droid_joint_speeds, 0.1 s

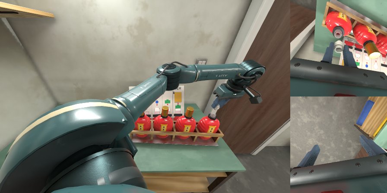R joints -23 125 33 115 -59 82 -140, 377 -299 343, 0 0 -100, 0 100 0, 110. L joints 98 20 -93 56 -98 97 -81, 620 197 279, 10 22 -97, -90 44 0, 25. Torso joints 443. Base. Head 56 32. Camera 80 74 592, 47 70 -54, 83 -56 0

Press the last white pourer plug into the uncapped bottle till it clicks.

[0.00, -0.01, 0.00, 0.00, 0.00, 0.00, -0.01, 0.00, -0.07, -0.03, -0.02, -0.02, -0.03, -0.06, 0.03, 0.81, 0.000, 0.000, 0.000, 0.00, 0.00, 0.00]
